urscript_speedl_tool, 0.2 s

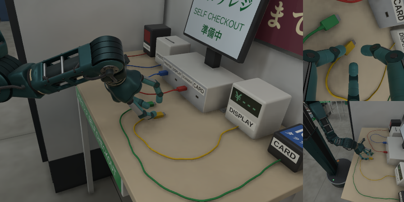R 20 380 607, 65 70 29, 68 -36 -64, 32, tips 0 -24 152, 21 12 152, -21 12 153. Base. Camera 426, 3 51 86, 100 -5 0

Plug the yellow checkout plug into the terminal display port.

speedl(in_tool([0.001, -0.005, 0.089, 0.14, -0.19, 0.00]), a=5)
rq_move(200)
set_thumb([0.000, 0.000, 0.000])
set_index([0.000, 0.000, 0.000])
set_middle([0.000, 0.000, 0.000])
set_base([0.000, 0.000, 0.00])
